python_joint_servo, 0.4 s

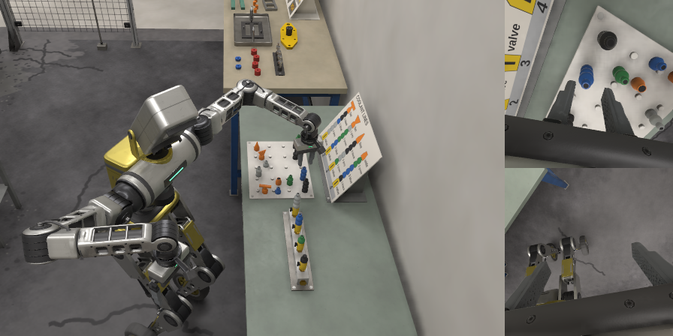R joints -10 121 30 115 -55 92 -143, 335 -315 1094, 0 0 -100, 0 -100 0, 110. L joints 97 91 -105 93 -91 82 -41, 354 530 876, 0 0 -100, -68 -73 0, 36. Torso joints 373. Base. Camera 829 -810 2193, -34 63 -70, 86 50 3
right.servo_j([-0.166, 2.107, 0.515, 2.012, -0.960, 1.603, -2.504])
right.gripper.move(0.110)
left.servo_j([1.700, 1.580, -1.834, 1.615, -1.580, 1.433, -0.711])
left.gripper.move(0.036)
torso.move(0.373)
base.move(0.000, 0.000, 0.000)

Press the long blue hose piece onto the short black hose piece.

left.servo_j([1.678, 1.581, -1.847, 1.596, -1.581, 1.399, -0.729])
